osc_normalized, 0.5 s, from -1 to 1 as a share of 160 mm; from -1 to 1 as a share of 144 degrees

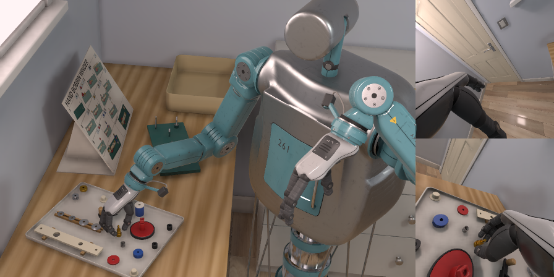R 461 -330 30, 0 0 -100, 98 -18 0, 19, tips 15 30 124, 24 64 125, 7 64 125. L 426 266 504, 0 0 -100, -100 0 0, 96, tips 15 12 123, 21 -106 124, 4 -106 125. Base. Camera 1133 766 1188, -56 -62 -55, -76 65 5

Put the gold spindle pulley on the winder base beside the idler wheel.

[-0.001, 0.001, -0.008, 0.000, 0.000, 0.000, 0.81, -0.001, 0.028, 0.000, 0.000, -0.036, 0.001, 0.000, -0.036, -0.004, 0.000, 0.000, 0.000, 0.000, 0.000, 0.000, -1.00, 0.000, 0.000, 0.000, 0.000, 0.000, 0.000, 0.000, 0.000, 0.000, 0.000, 0.000, 0.000]
